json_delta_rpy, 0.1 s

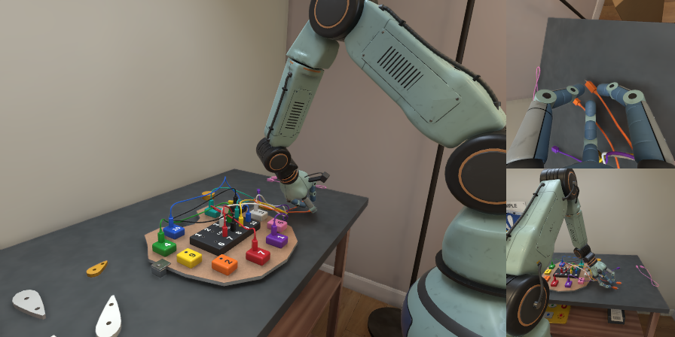R 355 -242 796, -17 -68 -72, 17 70 -70, 23, tips 0 -19 147, 17 10 147, -17 10 147. Base. Camera 34 569 1143, 53 -80 -27, -83 -56 3

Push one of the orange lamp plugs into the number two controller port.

{"arm": {"position": {"x": 0.0, "y": -4.8, "z": -1.0}, "rotation": {"roll": 0.6, "pitch": 0.0, "yaw": -0.8}}}
